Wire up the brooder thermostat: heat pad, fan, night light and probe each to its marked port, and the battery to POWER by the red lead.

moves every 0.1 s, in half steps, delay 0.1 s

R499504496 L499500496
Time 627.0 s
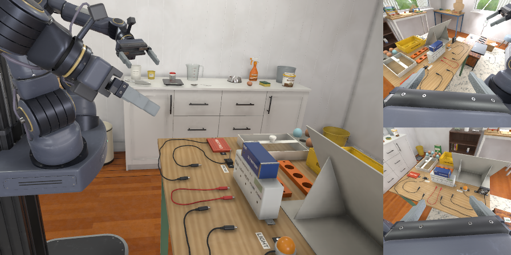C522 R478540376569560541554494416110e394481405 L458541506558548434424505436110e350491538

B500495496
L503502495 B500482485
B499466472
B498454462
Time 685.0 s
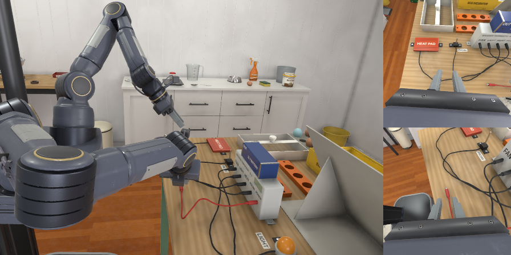C522 R498618430503578563600500496026e459556324 L497595492562578505508500400026e428502539

R506548541500480500500
R505546533500482500500
R502542521500486500500
R502528510500492500500
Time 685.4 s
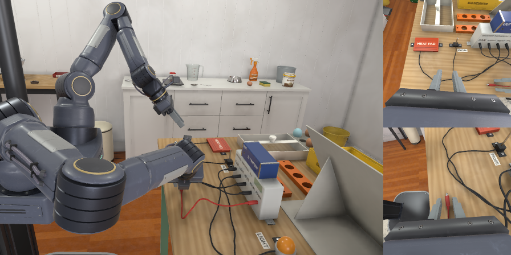C522 R499627438494578562600501509026e467565332 L497595492562578505508500400026e429502539

R503520503
hold
hold
R504504498502500499474
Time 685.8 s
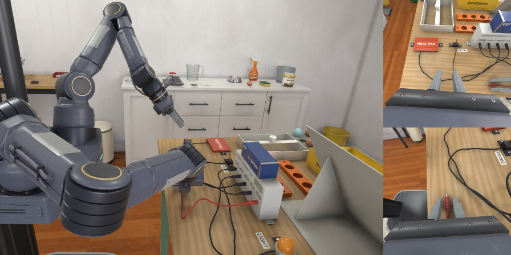C522 R499630439493578562599501511026e468568334 L497595492562578505508500400026e428502538

hold
R501504497500500500500
hold
hold
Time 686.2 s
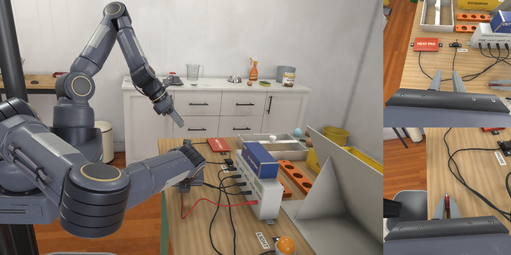C522 R499630439493578563599500511011e468568334 L497595492562578505508500400026e429502539

hold
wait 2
R505492496500510500500
R508480494500522500500
R511466491500530500500
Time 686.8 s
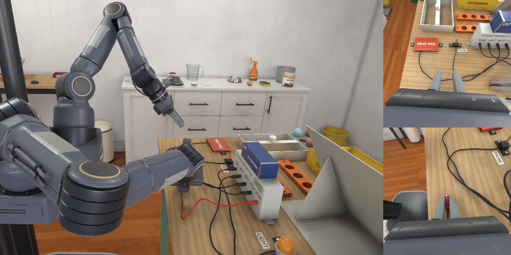C522 R499628439496578563600500506011e468567333 L497595492562578505508500400026e429502539

R513460490500534500500
R515456489500536500500e492416501
R518454490500536500500
R520452491501536502500
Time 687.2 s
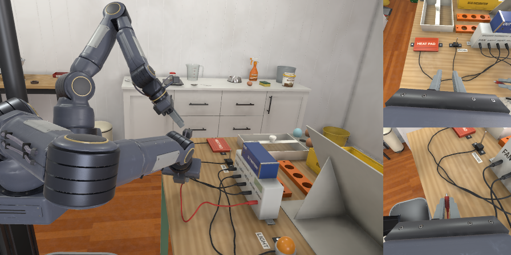C522 R501619437512578561598500481011e466554331 L497595492562578505508500400026e428502538

R523452492501536502500
R525454494500536500500
R527456497500536500500
R532458499500538500500
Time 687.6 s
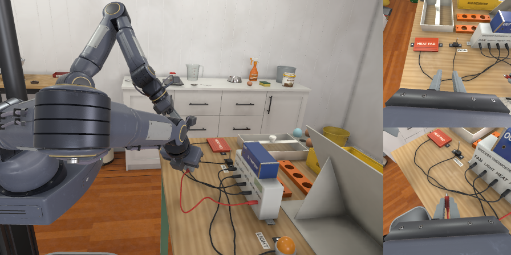C522 R505609436528578556590500456011e463537334 L497595492562578505508500400026e428502538

R538460501500538500500e499432544
R541464504502536499500
R546468506500538500500
R548474510500538500500
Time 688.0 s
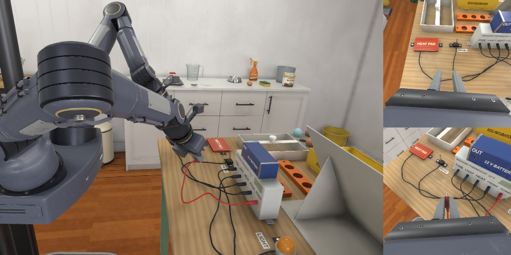C522 R513600437542578547575500434011e463525341 L497595492562578505508500400026e429502539

R550478511502538499500
R550488511502536499500
R551494513501536502500
R552498515501538502500
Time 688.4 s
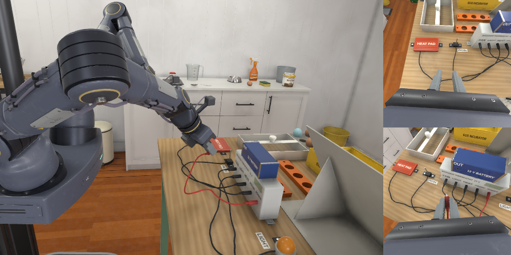C522 R524596441554578533552500414011e468521352 L497595492562578505508500400026e429502538

R553502512500538500500
R552508510500536500500
R551512509500536500500
R544514507500530500500
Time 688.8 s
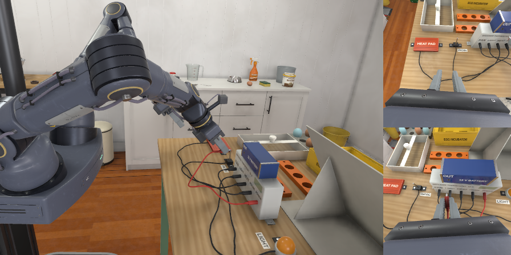C522 R534596443560578519530500405011e473523361 L497595492562578505508500400026e429502538

R535514505500524500500
R525512502500514500500
R518510501
hold
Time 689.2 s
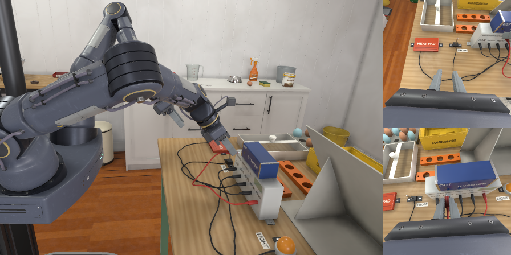C522 R540598445562578509515500401011e477526369 L497595492562578505508500400026e429502538

hold
hold
R504502498
hold
hold
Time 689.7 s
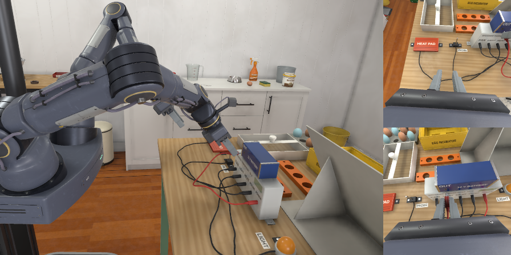C522 R541598445562578510515500401011e477526370 L497595492562578505508500400026e429502538

hold
R511504500
R518504501e505506513
R520504502
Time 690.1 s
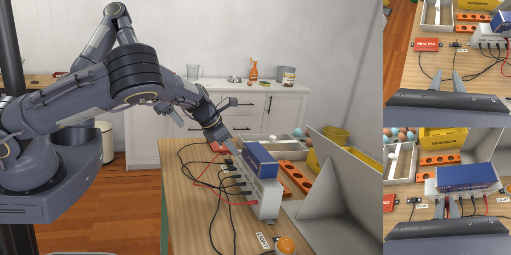C522 R543598445562578510515500401011e478528370 L497595492562578505508500400026e429502538

R520504500
R517502499500498500500
R519502498
R525502498 L506504498
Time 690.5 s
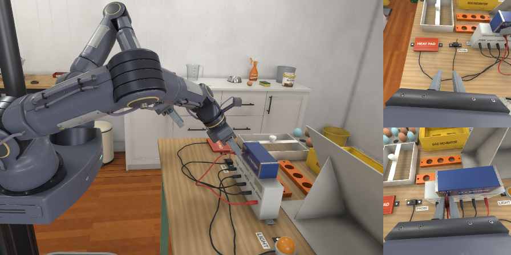C522 R545598445561578510516500401011e478529371 L497595492562578505508500400026e428502538

R527502497
R529502496
R527500497
R526500495
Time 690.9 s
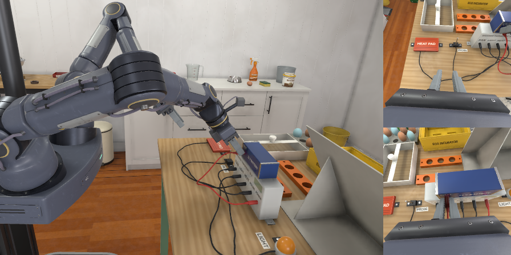C522 R546598446560579510517500401011e479530371 L496595492562578505508500400026e429502539

hold
hold
R517502495
R509502496
R503504497
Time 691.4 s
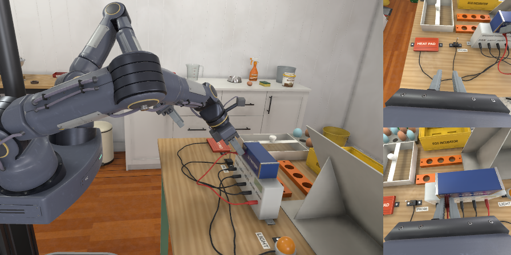C522 R546598446560579510517500401011e479530371 L497595492562578505508500400026e429502539

R500504496
hold
hold
R501504497500502500515
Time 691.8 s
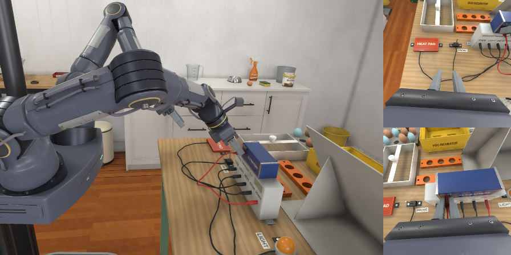C522 R546598446562578510517500401011e479529371 L497595493562578505508500400026e429502538

hold
hold
hold
hold
